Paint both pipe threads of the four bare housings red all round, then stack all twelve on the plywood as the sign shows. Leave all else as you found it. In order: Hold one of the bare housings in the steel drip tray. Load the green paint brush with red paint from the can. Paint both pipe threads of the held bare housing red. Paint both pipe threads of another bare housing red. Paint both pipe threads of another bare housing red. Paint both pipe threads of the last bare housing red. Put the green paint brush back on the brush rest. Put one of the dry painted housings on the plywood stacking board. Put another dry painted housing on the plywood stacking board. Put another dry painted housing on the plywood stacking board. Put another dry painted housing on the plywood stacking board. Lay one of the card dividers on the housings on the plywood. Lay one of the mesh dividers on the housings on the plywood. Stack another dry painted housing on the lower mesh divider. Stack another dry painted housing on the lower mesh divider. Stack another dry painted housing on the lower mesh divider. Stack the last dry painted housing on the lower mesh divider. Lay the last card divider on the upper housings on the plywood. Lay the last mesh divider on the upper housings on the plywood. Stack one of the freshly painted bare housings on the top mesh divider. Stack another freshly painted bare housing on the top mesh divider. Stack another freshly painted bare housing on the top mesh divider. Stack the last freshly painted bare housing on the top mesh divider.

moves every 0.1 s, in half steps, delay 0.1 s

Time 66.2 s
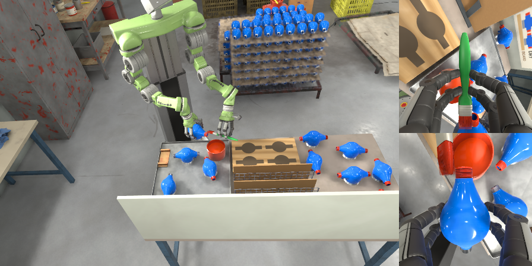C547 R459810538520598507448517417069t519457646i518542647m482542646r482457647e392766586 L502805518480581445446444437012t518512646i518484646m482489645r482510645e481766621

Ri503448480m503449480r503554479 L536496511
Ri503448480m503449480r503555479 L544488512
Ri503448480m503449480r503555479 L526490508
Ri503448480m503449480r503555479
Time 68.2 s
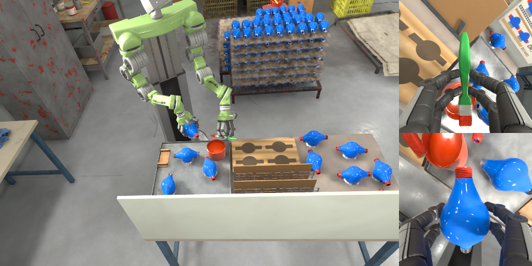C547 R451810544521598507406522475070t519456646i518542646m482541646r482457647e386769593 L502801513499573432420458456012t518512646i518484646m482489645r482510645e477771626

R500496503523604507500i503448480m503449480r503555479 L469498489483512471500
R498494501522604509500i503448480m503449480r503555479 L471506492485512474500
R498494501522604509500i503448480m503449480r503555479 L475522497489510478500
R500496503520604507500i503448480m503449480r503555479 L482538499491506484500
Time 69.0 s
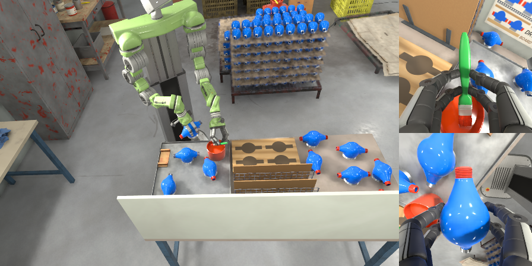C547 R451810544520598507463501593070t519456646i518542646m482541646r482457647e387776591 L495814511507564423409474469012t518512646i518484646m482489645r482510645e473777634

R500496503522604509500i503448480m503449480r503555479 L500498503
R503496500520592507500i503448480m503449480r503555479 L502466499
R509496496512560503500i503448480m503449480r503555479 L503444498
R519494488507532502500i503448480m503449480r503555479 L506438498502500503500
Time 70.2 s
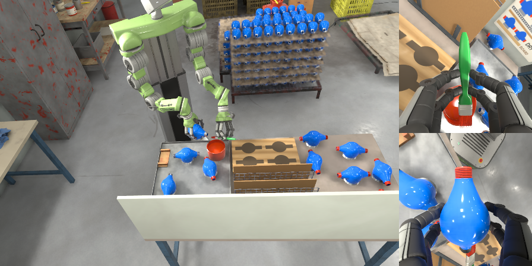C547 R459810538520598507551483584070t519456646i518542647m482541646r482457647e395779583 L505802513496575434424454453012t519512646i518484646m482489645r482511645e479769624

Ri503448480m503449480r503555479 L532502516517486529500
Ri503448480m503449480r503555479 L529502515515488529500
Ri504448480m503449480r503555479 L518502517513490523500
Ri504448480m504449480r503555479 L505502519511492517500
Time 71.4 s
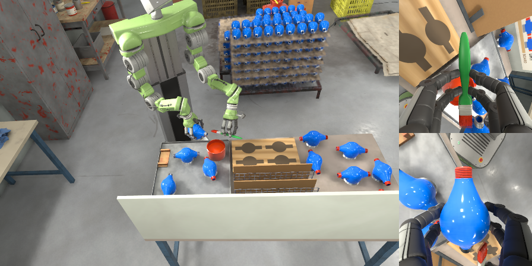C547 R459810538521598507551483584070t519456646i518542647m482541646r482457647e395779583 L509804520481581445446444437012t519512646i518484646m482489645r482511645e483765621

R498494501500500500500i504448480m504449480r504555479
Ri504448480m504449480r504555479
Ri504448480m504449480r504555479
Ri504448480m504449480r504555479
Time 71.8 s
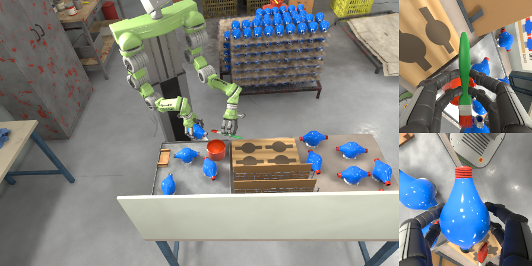C547 R460810538521598507552483584070t519456646i518542646m482541646r482457647e395779583 L509803520481581444446444437012t519512646i518484646m482489645r482511645e482765621

Ri504448480m504449480r504555479
Ri504448480m504449480r504555479
R500498503i504448480m504449480r504555479
Ri504448480m504449480r504555479
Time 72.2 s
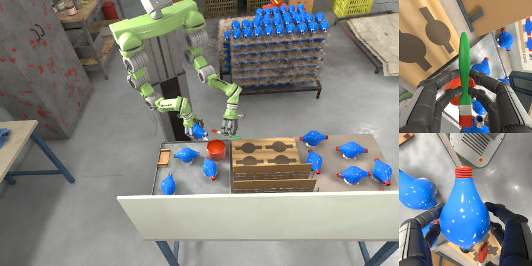C547 R460810538521598507552483584070t519456646i518542647m482541646r482457647e395779583 L509803520481581445446444437012t519512646i518484646m482489645r482511645e482765621

R498496501i504448480m504449480r504555479
Ri504448480m504449480r504555479
Ri504448480m504449480r504555479
Ri504448480m504449480r504555479 L492500503
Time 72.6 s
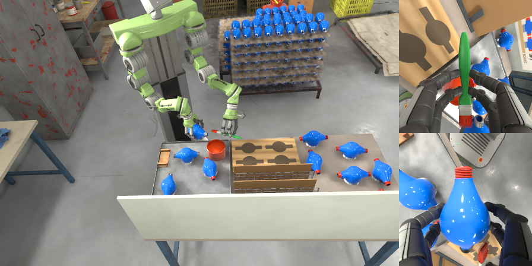C547 R460810538521598507552483584070t519456646i518542647m482541646r482457647e396779583 L509803520481581445446444437012t519512646i518484646m482489645r482511645e482765621

Ri504448480m504449480r504555479 L480506503
Ri504448480m504449480r504555479 L470512500498502501500
Ri504448480m504449480r504555479 L465512494
Ri504448480m504449480r504555479 L470512487
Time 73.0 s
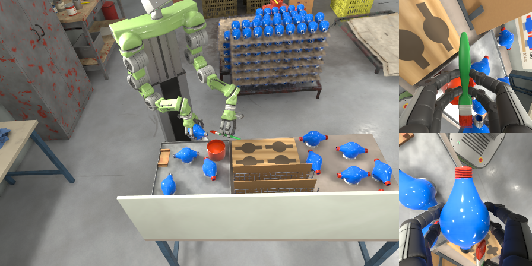C547 R460810538521598507552483584070t519456646i518542646m482541646r482457647e396779583 L505805520480581444446444438012t519512646i518484646m482489645r482511645e481766622

Ri504448480m504449480r504555479 L481516485
Ri504448480m504449480r504555479 L489518486
Ri504448480m504449480r504555479 L496512488
Ri504448480m504449480r504555479 L499506488
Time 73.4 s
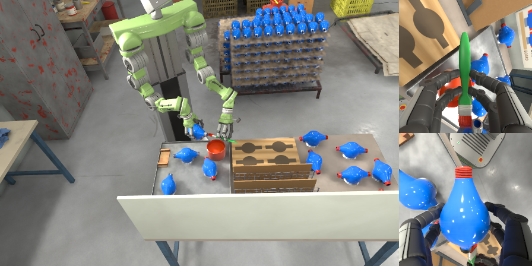C547 R460810538521598507552483584070t519456646i518542647m482541646r482457647e395779583 L501809516480581445445444438012t519512646i518484646m482489645r482510645e481767621

Ri504448480m504449480r504555479 L500498487
Ri504448480m504449480r504555479 L497498490
Ri504448480m504449480r504555479 L494494489
Ri504448480m504449480r504555479 L488490487
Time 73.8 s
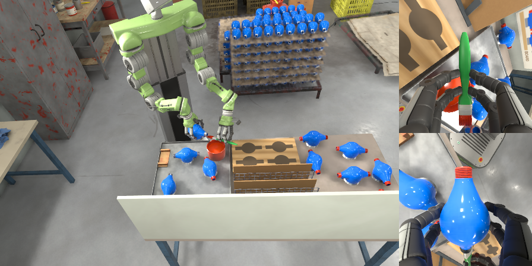C547 R460810538521598507552483584070t519456646i518542647m482541646r482457647e395780583 L501809514480581444445444438012t519512646i518484646m482489645r482511645e482766618

Ri504448480m504449480r504555479 L481480479
Ri504448480m504449480r504555479 L478474474
Ri504448480m504449480r504555479 L479474479
Ri504448480m504449480r504555479 L483480488
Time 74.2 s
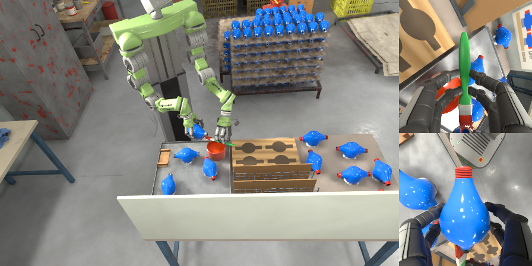C547 R460810538521598507552483584070t519456646i518542647m482541646r482457647e395780583 L497805508480581444445444438012t519512646i518484646m482489645r482511645e482765615

Ri504448480m504449480r504555479 L486484498
Ri504448480m504449480r504555479 L489484506
Ri504448480m504449480r504555479 L492484509
Ri504448480m504449480r504555479 L496482511
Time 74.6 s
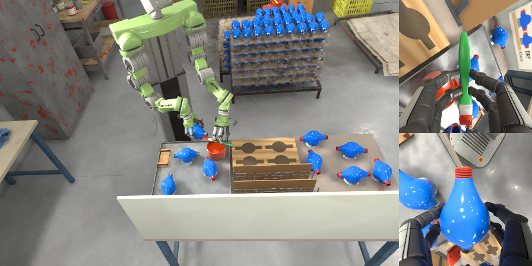C547 R460810538521598507551483584070t519456646i518542647m482541646r482457647e395780583 L495803508481581444446444438012t519512645i518484646m482489645r482511645e481764615

Ri504448480m504449480r504555479 L501478514
Ri504448480m504449480r504555479 L505478516
Ri504448480m504449480r504555479 L507484512
Ri504448480m504449480r504555479 L510490510t499468480m500544466
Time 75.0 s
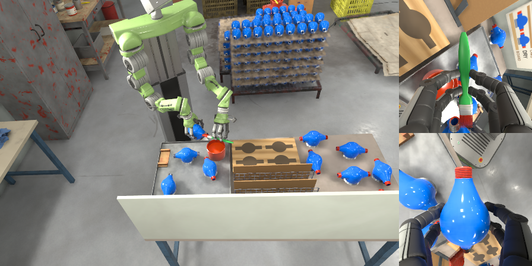C547 R460810538521598507551483584070t519456646i518542646m482541646r482457647e396779583 L496798511480580444446443438012t519512645i518484646m482489645r482511645e481763617

Ri504448480m504449480r504555479 L512494509
Ri504448480m504449480r504555479 L512498509
Ri504448480m504449480r504555479 L510500510
Ri504448480m504449480r504555479 L511506517
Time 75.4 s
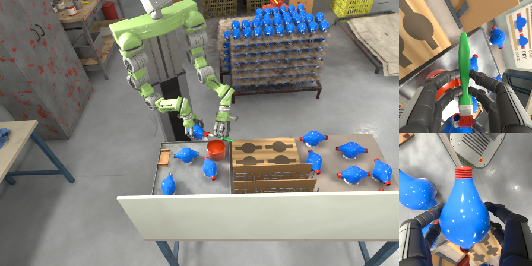C547 R460811538520598507551483584070t519456646i518542646m482541646r482457647e396779583 L498798512480581444446443438012t518512646i518484646m482489645r482511645e481762617

Ri504448480m504449480r504555479 L517516525
Ri504448480m504449480r504555479 L520522530
Ri504448480m504449480r504555479 L518522527
Ri504448480m504449480r504555479 L512518519
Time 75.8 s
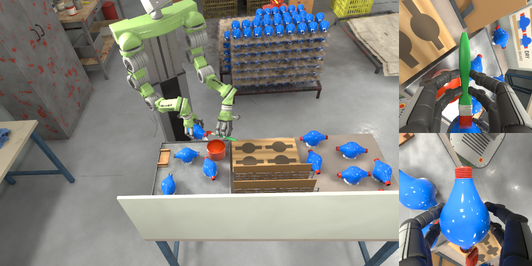C547 R460810538521598507552483584070t519456646i518542646m482541646r482457647e396779583 L502802517480581444446443438012t518512646i518484646m482489645r482511645e481764621

Ri504448480m504449480r504555479 L502514513
Ri504448480m504449480r504555479 L496514508
Ri504448480m504449480r504555479 L494512502
Ri504448480m504449480r504555479 L493514498
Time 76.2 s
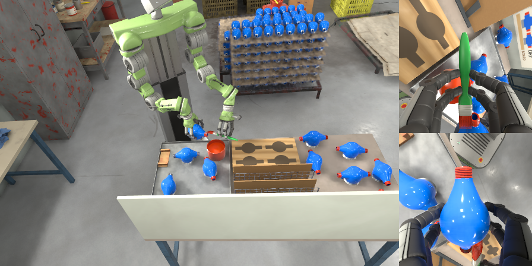C547 R460810538521598507552483584070t519456646i518542647m482541646r482457647e396779583 L503805519480581444446444438012t518512646i518484646m482489645r482511645e481765622

Ri504448480m504449480r504555479 L492518493
Ri504448480m504449480r504555479 L492518489
Ri504448480m504449480r504555479 L496512488
Ri504448480m504449480r504555479 L499504488
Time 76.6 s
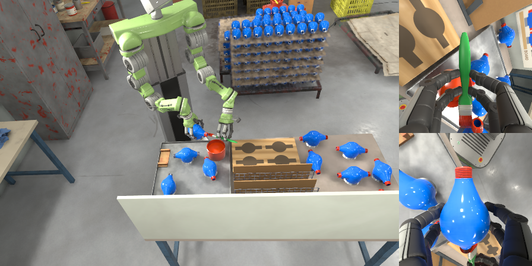C547 R460810538521598507552483584070t519456646i518542647m482541646r482457647e396779583 L501809516480581444445444438012t518512646i518484646m482489645r482510645e481766621

Ri504448480m504449480r504555479 L499502488
Ri504448480m504449480r504555479 L498498487
Ri504448480m504449480r504555479 L493494488500498500500
Ri504448480m504449480r504555479 L489488486
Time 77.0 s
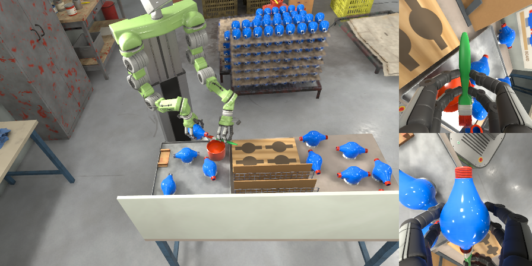C547 R460810538521598507552483584070t519456646i518542647m482541646r482457647e395780583 L501809514480581444445444438012t518512646i518484646m482489646r482511645e482766618

Ri504448480m504449480r504555479 L481480479
Ri504448480m504449480r504555479 L476474475
Ri504448480m504449480r504555479 L479474479
Ri504448480m504449480r504555479 L483480488
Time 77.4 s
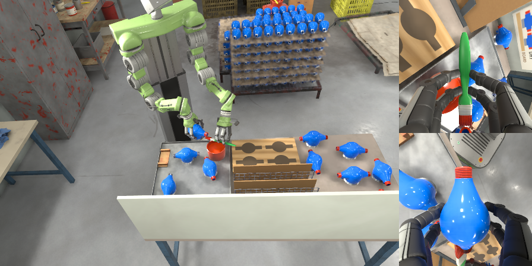C547 R460810538521598507552483584070t519456646i518542647m482541646r482457647e395780583 L498806509481581444446444437012t518512646i518484646m482489645r482511645e481764615

Ri504448480m504449480r504555479 L488484497
Ri504448480m504449480r504555479 L491486504
Ri504448480m504449480r504555479 L492484509
Ri504448480m504449480r504555479 L496482511500502500500
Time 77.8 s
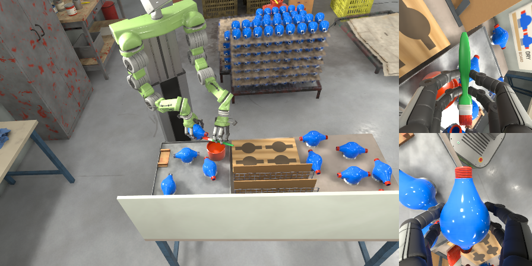C547 R460810538521598507551483584070t519456646i518542647m482541646r482457647e395779583 L495803508481581444446444437012t518512646i518484646m482489646r482511645e481763615

Ri504448480m504449480r504555479 L499478516
Ri504448480m504449480r504555479 L503480518
Ri504448480m504449480r504555479 L508482514
Ri504448480m504449480r504555479 L510490510
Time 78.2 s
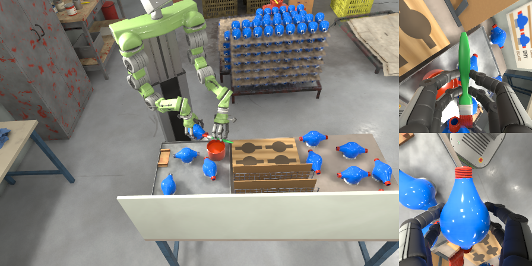C547 R460810538521598507551483584070t519456646i518542646m482541646r482457647e396779583 L495799510481581444446444438012t518512646i518484646m482489645r482511645e481762617

Ri504448480m504449480r504555479 L513494508
Ri505448480m504449480r504555479 L512498509
Ri505448480m505449480r504555479 L508500511
Ri505448480m505449480r504555479 L511506517
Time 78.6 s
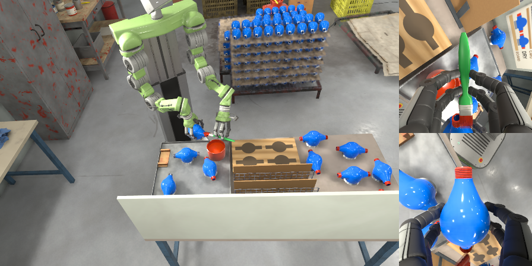C547 R460811538520598507551483584070t519456646i518542646m482541646r482457647e396779583 L498798512480581444446444438012t518512646i518484646m482489645r482511645e481762617

Ri505448480m505449480r504555479 L517516525
Ri505448480m505449480r504555479 L520522530
Ri505448480m505449480r505555479 L518522527
Ri505448480m505449480r505555479 L512516519
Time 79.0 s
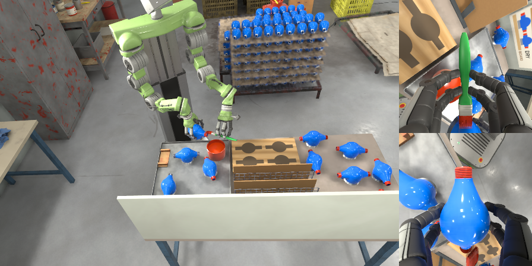C547 R460810538521598507552483584070t519456646i518542646m482541646r482457647e396779583 L502801517480581444446444438012t518512646i518484646m482489645r482511645e481763621

Ri505448480m505449480r505555479 L501514512
Ri505448480m505449480r505555479 L496514508
Ri505448480m505449480r505555479 L494514502
Ri505448480m505449480r505555479 L505510504
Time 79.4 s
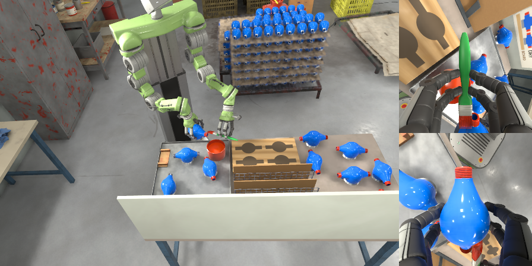C547 R460810538521598507552483584070t519456646i518542647m482541646r482457647e396779583 L503805519480581444445444438012t518512646i518484646m482489645r482511645e481765622

Ri505448480m505449480r505555479 L532496509
Ri505448480m505449480r505555479 L544488512
Ri505448480m505449480r505555479 L530488510
Ri505448480m505449480r505555479
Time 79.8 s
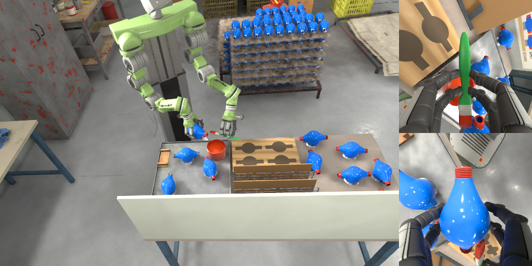C547 R460810538521598507552483584070t519456646i518542646m482541646r482457647e396779583 L509804520480581444446444438012t518512646i518484646m482489645r482511645e483764621

Ri505448480m505449480r505555479
Ri505448480m505449480r505555479
Ri505448480m505449480r505555479
Ri505448480m505449480r505555479
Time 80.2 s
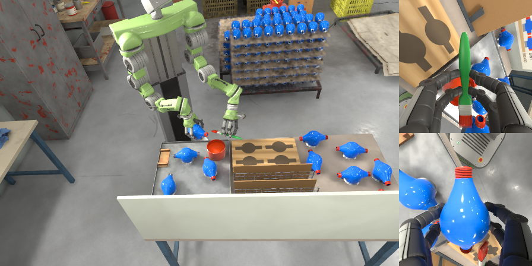C547 R460810538521598507552483584070t519456646i518542646m482541646r482457647e395779583 L509804520480581444445444438012t518512646i518484646m482489645r482511645e483764621

R498490501i505448480m505449480r505555479 L503498498
R499478498i505448480m505449480r505555479 L514496485
R497468492500504500500i505448480m505449480r505555479 L520496467
R494462482498512501500i505448480m505449480r505555479 L514498446
